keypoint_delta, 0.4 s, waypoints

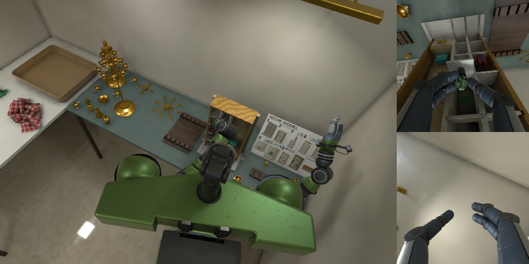R 654 830 632, 50 -16 85, 49 86 -12, 33, tips 0 -25 145, 12 24 147, -12 24 147. L 203 1170 812, 23 88 41, -77 -9 63, 15, tips 0 16 146, 12 -16 147, -12 -17 147. Base. Camera 2276, 5 83 56, 100 -6 0

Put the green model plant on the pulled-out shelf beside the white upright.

R500500500498496500502504499t500500501i500500500m500501500 L500505500512501492490498510t500497499i500503499m500503499 B500500500
